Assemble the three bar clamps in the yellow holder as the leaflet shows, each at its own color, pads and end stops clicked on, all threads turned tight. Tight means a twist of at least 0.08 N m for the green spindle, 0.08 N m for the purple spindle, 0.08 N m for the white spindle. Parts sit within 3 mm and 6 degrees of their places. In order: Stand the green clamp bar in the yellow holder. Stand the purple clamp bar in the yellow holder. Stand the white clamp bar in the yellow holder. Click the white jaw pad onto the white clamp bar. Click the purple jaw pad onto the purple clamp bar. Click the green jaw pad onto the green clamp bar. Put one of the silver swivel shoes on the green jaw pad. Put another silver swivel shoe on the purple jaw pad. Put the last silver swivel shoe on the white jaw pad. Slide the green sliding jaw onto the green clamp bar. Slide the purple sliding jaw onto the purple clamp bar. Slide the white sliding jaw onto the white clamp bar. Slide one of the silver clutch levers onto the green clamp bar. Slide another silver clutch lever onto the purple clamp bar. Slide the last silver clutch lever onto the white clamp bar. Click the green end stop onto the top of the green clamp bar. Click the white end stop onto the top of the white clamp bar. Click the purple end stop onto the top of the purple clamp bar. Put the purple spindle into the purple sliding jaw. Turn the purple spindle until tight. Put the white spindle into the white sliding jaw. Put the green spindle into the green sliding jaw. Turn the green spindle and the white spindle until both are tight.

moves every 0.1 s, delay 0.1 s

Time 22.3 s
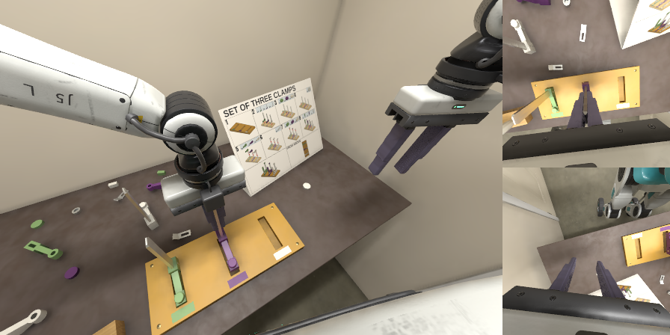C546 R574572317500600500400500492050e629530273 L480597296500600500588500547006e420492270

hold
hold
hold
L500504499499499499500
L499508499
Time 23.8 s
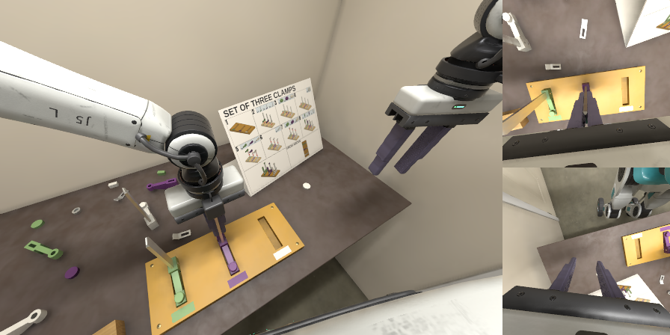C546 R574572317500600500400500492050e629530273 L480604296501600499588500548006e421495272

L500500500
hold
hold
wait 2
L500489500
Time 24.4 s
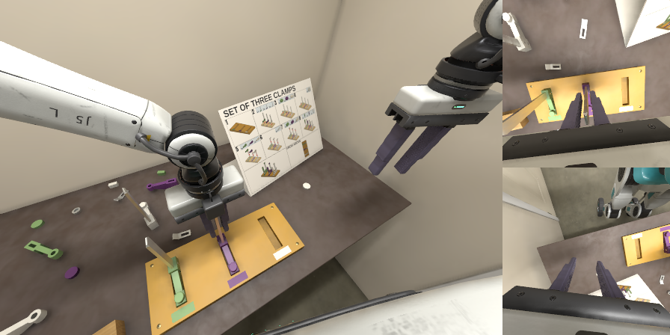C546 R574572317500600500400500492050e629530273 L480604296501600499588500548021e421495272

L500476500500500500513
L500463500
L499455500
L496456501
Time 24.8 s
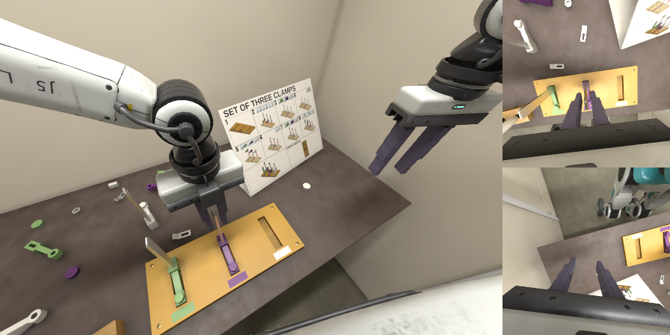C546 R574572317500600500400500492050e629530273 L480591296501600499588499548031e419492269

L493464502500499500500
L485478504500498500500
L476491506499497501500
L462496510499495501500
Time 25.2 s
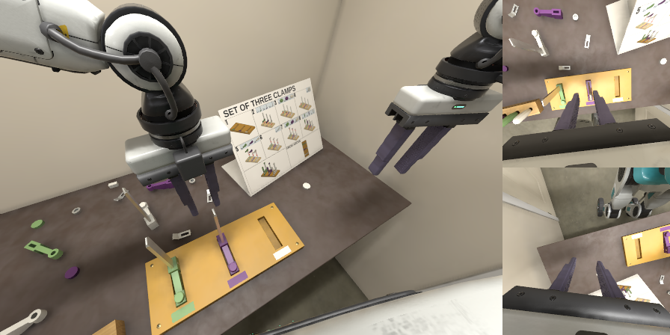C546 R574572317500600500400500492050e629530273 L474578297501600500587499550034e413487262

L452496514500494500500
L445496515501493500500e468506480
L442496516500493501500e470506480
L442497516500493501500e473510482
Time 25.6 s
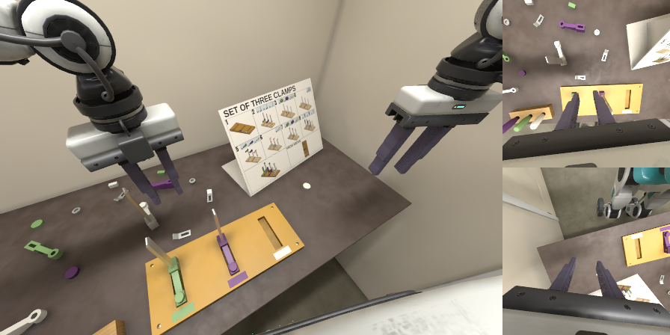C546 R574572317500600500400500492050e630530273 L453576303501600500581499558034e400490255

L443499515500493501500e476511483
L449503514500494501500e477517488
L459507512501495501500e480520494
L474512507500496501500
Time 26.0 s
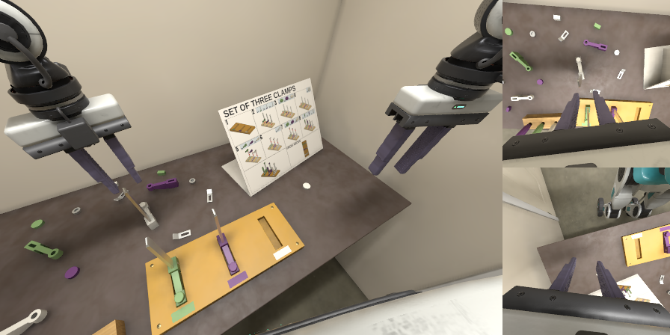C546 R574572317500600500400500492050e629530273 L429577309501600500575499566034e389496248

L488513503
L496509501
hold
hold
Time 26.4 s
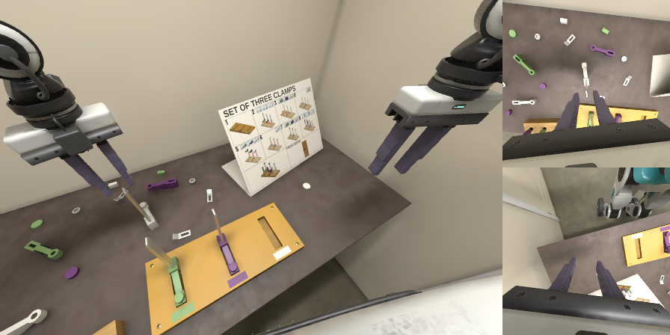C546 R574572317500600500400500492050e629530273 L423581310501600499574500568034e385500247

hold
hold
L501506501
L500514501
L500521501501501500500e494515505
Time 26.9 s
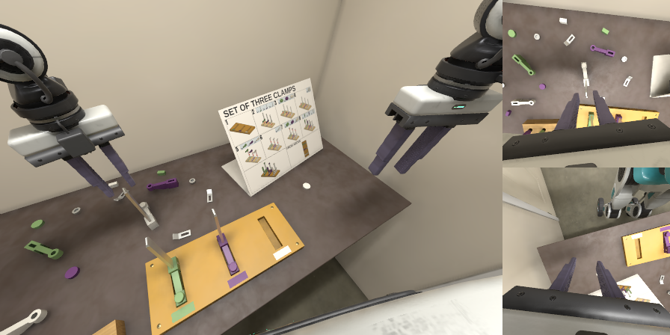C546 R574572317500600500400500492050e629530273 L424582311500600500574500568034e385501248

L500526501e493519506
L500530501
L500531501
L500529500
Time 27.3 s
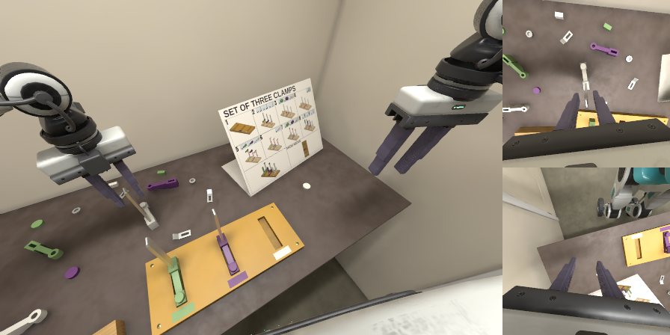C546 R574572317500600500400500492050e629530273 L424595311500600500574500567034e383507250

L500525500e498514506
L500518500e497514504
L500512500e498510503
Le498506501
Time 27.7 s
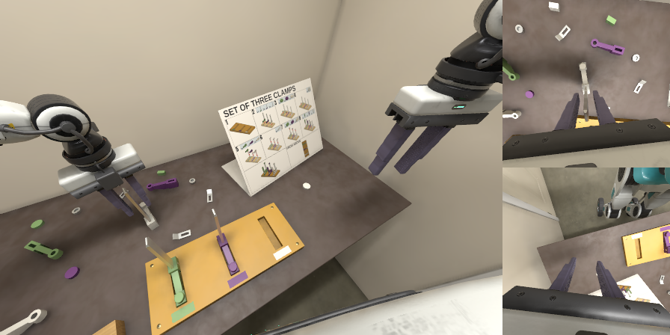C546 R574572317500600500400500492050e629530273 L424605311500600500574500567034e382513253

L500501500
hold
L500500500500500500466
hold
hold
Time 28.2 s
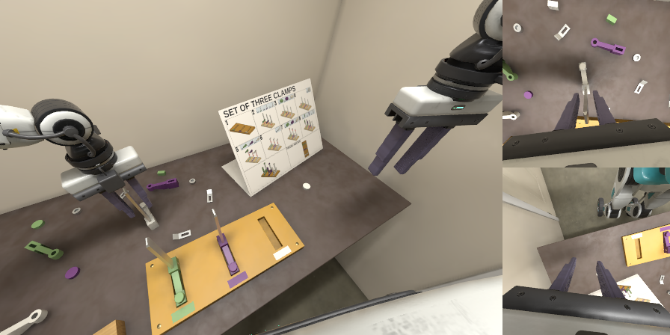C546 R574572317500600500400500492050e629530273 L424606311500600501574499567034e382515253

hold
hold
hold
hold
hold
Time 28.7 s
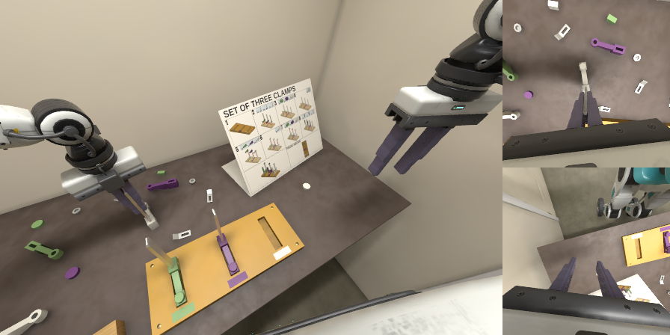C546 R574572317500600500400500492050e629530273 L424606311500600500574500567006e382515253

L502491501500502500500
L505483501500505500500
L512481501501513500500
L519485499500522501500
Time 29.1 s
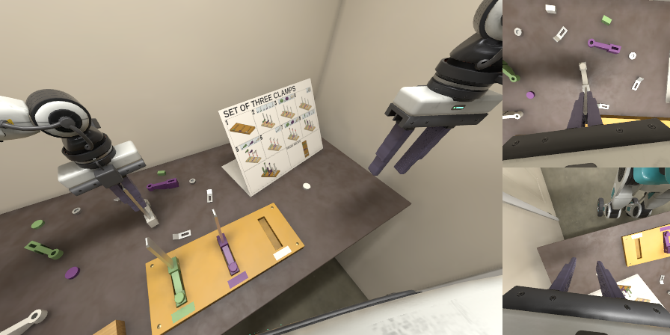C546 R574572317500600500400500492050e630530273 L425602311500600500578500562006e382514253

L526489500500529500500
L529492500500533500500
L530495499500534500500
L530496499500534500500e514497514
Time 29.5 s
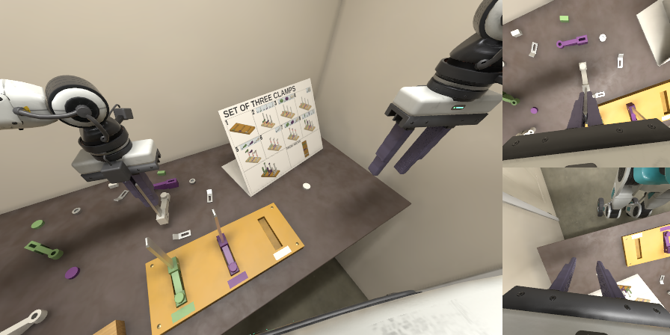C546 R574572317500600500400500492050e629530273 L437597311500600500598500521006e386512257

L530497500500534500500e515498514
L530497500501535500500e516500515
L530497499500535500500e516501515
L530497499500534500500e517501515
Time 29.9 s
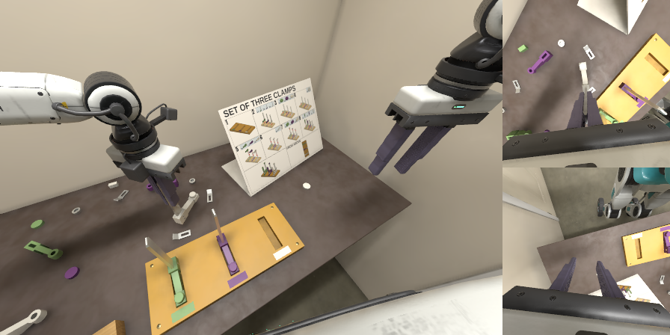C546 R574572317500600500400500492050e629530273 L450596311499600500595501467006e393512264

L531498500501534499500e517502514
L531498501501534499500e518502514
L530498500500534500500
L530497500500534500500
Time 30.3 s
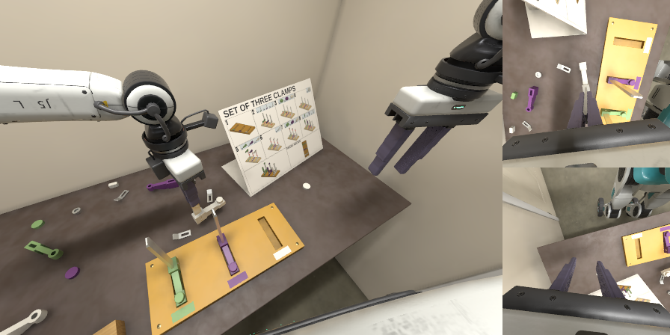C546 R574572317500600500400500492050e629530273 L464596311500600500565500424006e401513271

L530497500500535500500
L530497499500535499500
L530497499501534499500
L530498499501534500500
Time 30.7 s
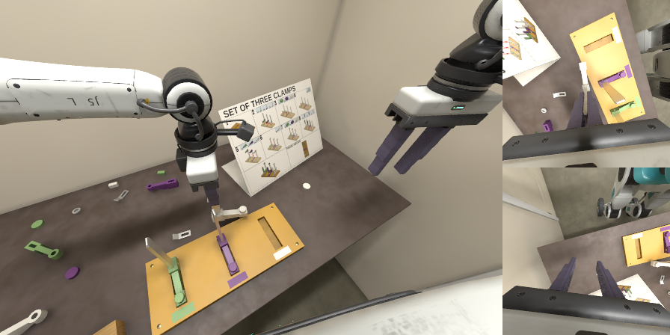C546 R574572317500600500400500492050e629530273 L476595311500600500523500403006e410515277

L530498500500534500500
L531497500500535500500e525503509
L530498500500535500500e526502508
L530498500500534499500
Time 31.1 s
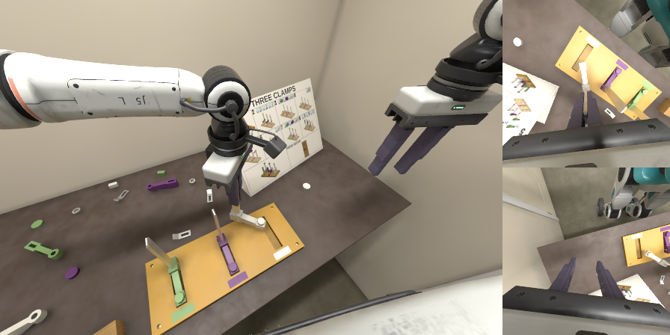C546 R574572317500600500400500492050e629530273 L491594311499600500464500407006e421517282

L530499500500534499500
L528500500501533500500
L525501499501528500500
L520503500500522499500
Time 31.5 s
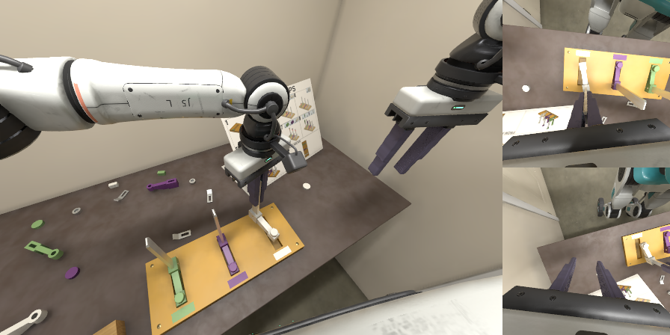C546 R574572317500600500400500492050e629530273 L502595311499600501426500433006e433519286

L512506500500514499500
L506509500500507500500
L502506499500503500500
hold
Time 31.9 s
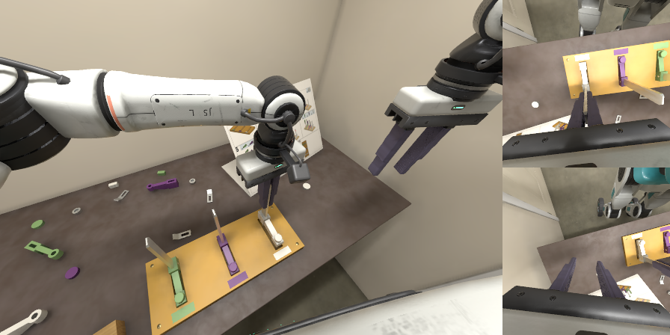C546 R574572317500600500400500492050e629530273 L509598311499600501412500452006e438522287

hold
hold
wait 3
L500503500499500500500
L500508500
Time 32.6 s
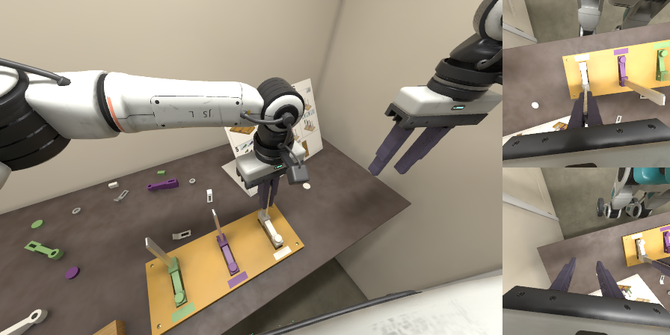C546 R574572317500600500400500492050e629530273 L508598311500600501412500452006e438522287

L500509499499500500500
L500507499
L500507500
L500507500
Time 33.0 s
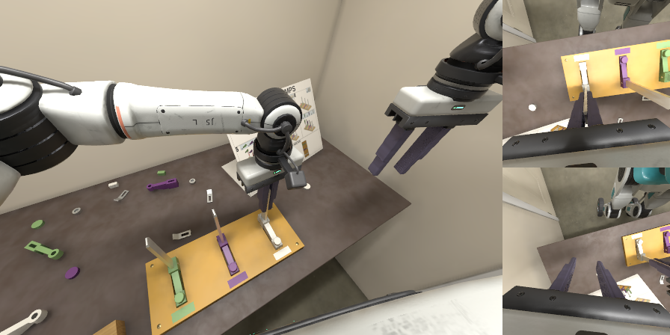C546 R574572317500600500400500492050e629530273 L508602311499600500412499452006e438525287

L500504500
hold
hold
L500501499500500500515
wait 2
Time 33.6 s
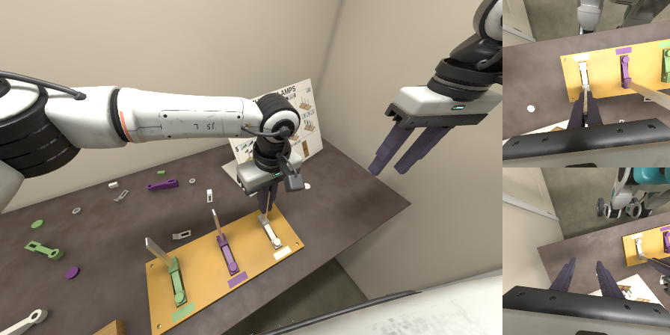C546 R574572317500600500400500492050e629530273 L508604311500600500412500452006e438526287

hold
hold
hold
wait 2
R495506507500499500500 L500488501
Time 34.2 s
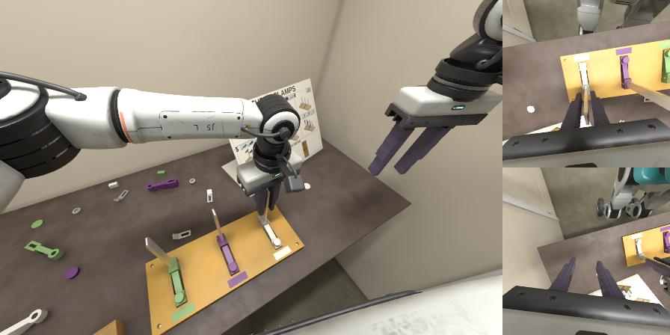C546 R574572317500600500400500492050e629530273 L508604311500600500412500452021e438526287

R489514515500498500505 L500476501500500500529
R483525523500497500500 L500463501
R478535529500496500500 L499454500
R475541532500495500500 L497456499
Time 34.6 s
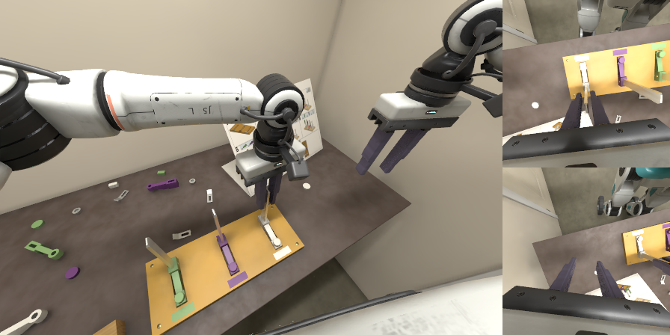C546 R570578323500600500401500489050e627530278 L508594311500600500412500452022e438521287

R473544534501495500500 L492464497
R473546535501495501500 L483478495
R474546534501495501500e475508528 L472490492500501500500e474491494
R477543530501496500500 L459495487
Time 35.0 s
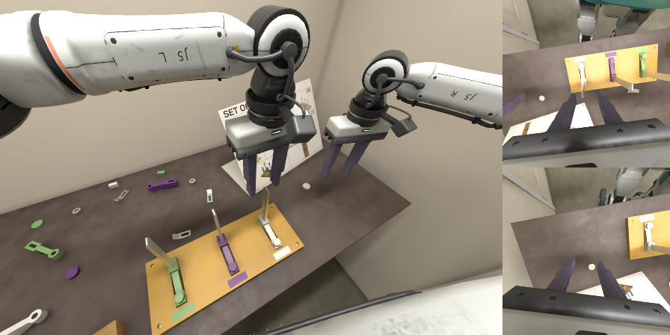C546 R558598337500600499402500482055e617533292 L504579310500600500412500452050e434514284

R480537525501497500500 L449496483500501500500
R487529517501498501500 L444496482499502501500
R494520509 L442496482499502501500
R498510504 L443495482e448501471
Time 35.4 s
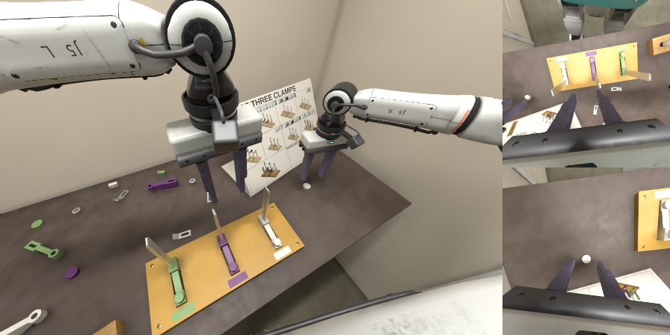C546 R550614348500600499403500477055e607537301 L483576303500600501411500454050e413512278

R499503501501499500500 L442495482499502501500e451502467
L441496481e453507464
L442496482499502500500e456509460
L442496482e460510456
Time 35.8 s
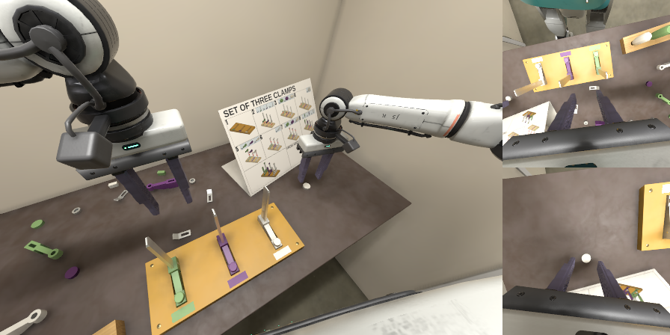C546 R549617349500600499403500476055e606538301 L461574296500600501410500456050e390514263

L442495482499501501500e464512453
L442495482499502501500e470513452
R500499500 L441495482499502501500e474514450
L441496482499502501500
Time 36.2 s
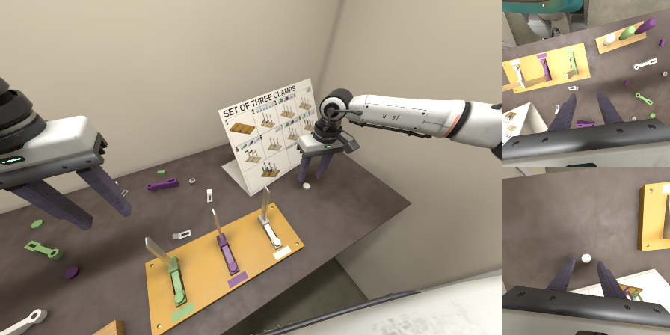C546 R549617349500600500403500476055e606538301 L432572286501600500409501459050e373519241

L442496482
L444497483499501501500
L449499484499502501500
L460501488
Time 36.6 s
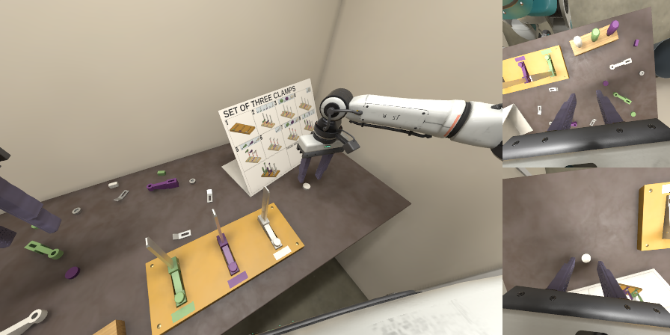C546 R549617349500600500403500476055e606538301 L407571278501600500408501461050e366527219

L472503492
L485503496
hold
L499500500500500501500
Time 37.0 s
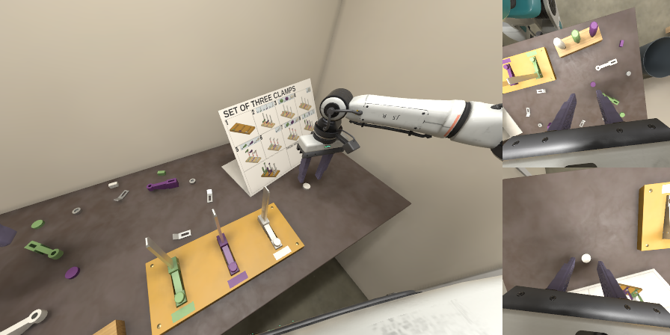C546 R549617349500600500403500476055e606538301 L395572274501600500407500462050e365531210

hold
R500501500
R500507499
R500513499501501500500
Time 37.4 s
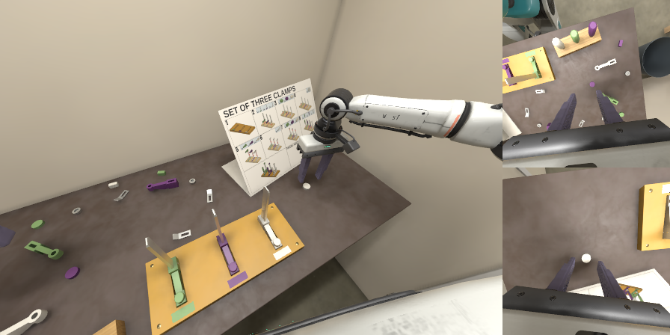C546 R549617349500600500403500476055e606538301 L394572274500600500407500462050e365531210

R500519499
R501522500500500500500
R501519500
R500512500
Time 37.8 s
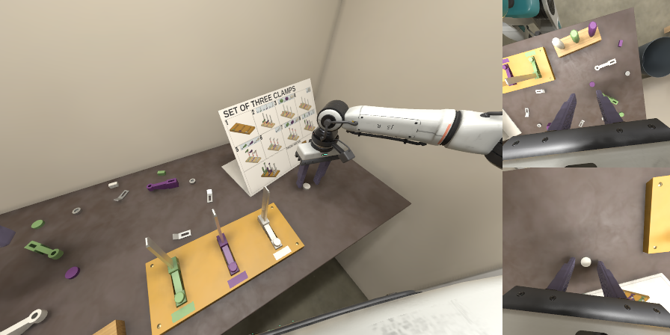C546 R550625349500600500403500476055e606541302 L394572274500600500407500462050e365531210

R500506500
hold
hold
R500499500500500500460
R500499500500500500460
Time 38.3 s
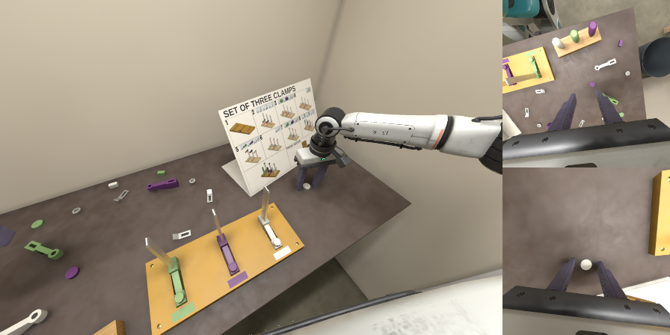C546 R550628349500600500403500476055e605542302 L394572274500600500407500462050e365531210

R500500500500500500460
hold
R500500500500500500460
hold
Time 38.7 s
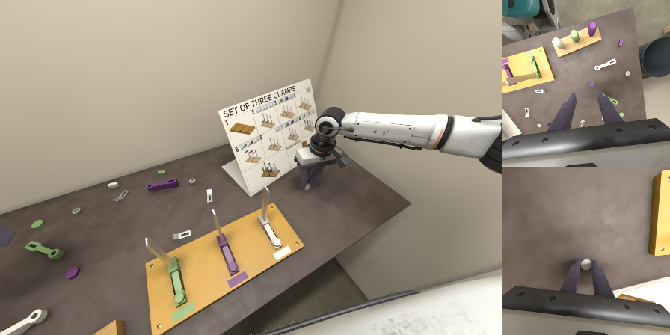C546 R550628349500600500403500476026e605542302 L394572274500600500407500462050e365531210

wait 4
R499493498
R497486495
R492481487500498500500
R486478478500497500500
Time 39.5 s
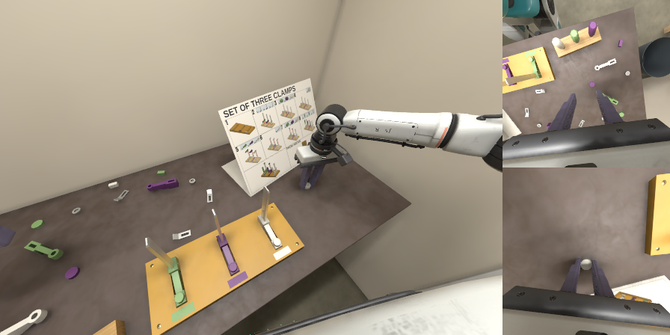C546 R549626348500600500403500476026e606541301 L394572274500600500407500462050e365531210

R480475469500496500500
R476475461499494500500e500488500 Le500500499
R473478457499494500500e496489503
R471483455499494500500e492493506
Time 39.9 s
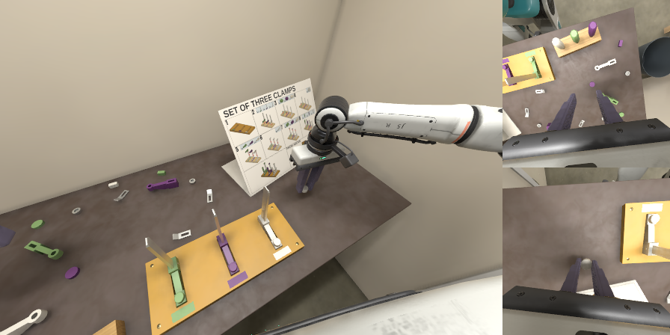C546 R542616337500600501404500471026e607537300 L394572274500600499407500462050e365531210

R470488454499493500500e488495509
R470493453499493500500e482494512 L500500500
R471500453499494500500e479499514
R472506456499494500500e473503516
